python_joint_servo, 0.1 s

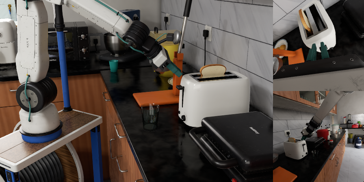R joints -19 0 120 50 24 129, 759 227 220, 52 51 -68, 56 -81 -18, 16. Camera 1282 -877 560, -52 79 -32, 84 54 -2
arm.servo_j([-0.335, -0.006, 2.097, 0.869, 0.424, 2.249])
arm.gripper.move(0.016)

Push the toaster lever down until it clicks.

arm.servo_j([-0.334, 0.007, 2.115, 0.927, 0.406, 2.183])
arm.gripper.move(0.014)
